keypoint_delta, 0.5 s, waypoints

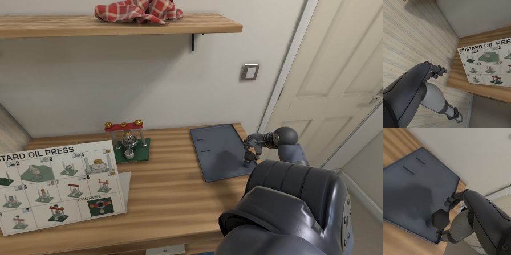R 274 564 471, 0 100 -1, -20 1 98, 60, tips 15 9 124, 24 84 125, 6 84 125, -10 40 66, -22 39 60. L -543 242 75, 0 100 0, 73 0 -68, 96, tips 15 12 123, 21 -106 124, 4 -106 125, -13 -107 122, -28 -104 102. Base. Head -47 41. Camera 670, 0 66 75, 100 0 0

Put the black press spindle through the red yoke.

R500520501501500496499500505t500500501i501501500m500500500r500500500l501500500 E501500
